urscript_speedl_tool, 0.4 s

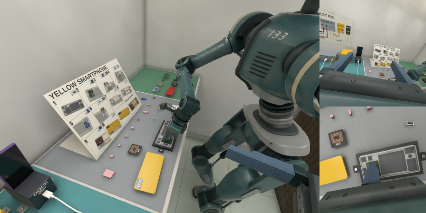R 57 518 494, -35 93 9, 29 1 96, 0. L 84 176 89, -84 7 54, 54 -5 84, 110. Base. Camera 546, 3 58 82, 100 -6 0

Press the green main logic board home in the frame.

speedl(in_tool([0.013, -0.007, -0.031, 0.00, 0.00, 0.00]), a=5) # right
rq_move(254) # right
speedl(in_tool([0.000, 0.000, 0.000, 0.00, 0.00, 0.00]), a=5) # left
rq_move(0) # left
set_base([0.000, 0.000, 0.000])
